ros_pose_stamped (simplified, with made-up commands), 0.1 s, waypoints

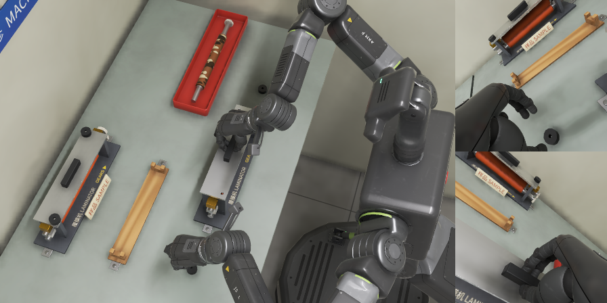R 466 1 136, 1 -1 -100, 100 -4 1, 11, tips 15 33 125, 24 58 126, 6 59 126, -11 43 55, -22 42 50. L 467 304 74, 0 0 -100, -100 0 0, 46, tips 15 -17 124, 24 -78 126, 6 -78 125, -10 -40 66, -22 -39 60. Base. Camera 219 784 1456, 16 -49 -85, -95 -33 1
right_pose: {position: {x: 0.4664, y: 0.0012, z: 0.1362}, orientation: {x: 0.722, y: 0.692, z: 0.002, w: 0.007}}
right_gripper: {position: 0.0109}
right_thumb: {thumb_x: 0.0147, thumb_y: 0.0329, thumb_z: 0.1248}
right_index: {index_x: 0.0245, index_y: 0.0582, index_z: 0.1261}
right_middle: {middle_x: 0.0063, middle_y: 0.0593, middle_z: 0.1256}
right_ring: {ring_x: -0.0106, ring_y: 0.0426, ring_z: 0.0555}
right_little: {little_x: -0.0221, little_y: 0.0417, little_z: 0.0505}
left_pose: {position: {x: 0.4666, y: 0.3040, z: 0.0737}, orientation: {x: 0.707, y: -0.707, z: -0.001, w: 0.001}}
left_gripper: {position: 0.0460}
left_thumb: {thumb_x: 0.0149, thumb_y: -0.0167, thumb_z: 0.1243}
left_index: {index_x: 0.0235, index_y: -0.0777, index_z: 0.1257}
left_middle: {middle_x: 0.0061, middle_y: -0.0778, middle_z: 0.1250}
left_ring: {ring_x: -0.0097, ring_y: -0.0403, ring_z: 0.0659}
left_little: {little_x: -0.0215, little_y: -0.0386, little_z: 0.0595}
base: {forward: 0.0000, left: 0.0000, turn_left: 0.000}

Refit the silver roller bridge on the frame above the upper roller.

right_pose: {position: {x: 0.4666, y: 0.0009, z: 0.1331}, orientation: {x: 0.722, y: 0.692, z: 0.001, w: 0.007}}
right_gripper: {position: 0.0000}
right_thumb: {thumb_x: 0.0170, thumb_y: 0.0522, thumb_z: 0.1178}
right_index: {index_x: 0.0221, index_y: 0.0472, index_z: 0.1221}
right_middle: {middle_x: 0.0062, middle_y: 0.0520, middle_z: 0.1216}
right_ring: {ring_x: -0.0099, ring_y: 0.0421, ring_z: 0.0558}
right_little: {little_x: -0.0217, little_y: 0.0417, little_z: 0.0504}
left_pose: {position: {x: 0.4668, y: 0.3037, z: 0.0740}, orientation: {x: 0.707, y: -0.707, z: -0.001, w: 0.001}}
left_gripper: {position: 0.0456}
left_thumb: {thumb_x: 0.0150, thumb_y: -0.0166, thumb_z: 0.1243}
left_middle: {middle_x: 0.0062, middle_y: -0.0781, middle_z: 0.1247}
left_ring: {ring_x: -0.0097, ring_y: -0.0403, ring_z: 0.0660}
left_little: {little_x: -0.0213, little_y: -0.0386, little_z: 0.0596}
base: {forward: -0.0002, left: -0.0004, turn_left: 0.000}
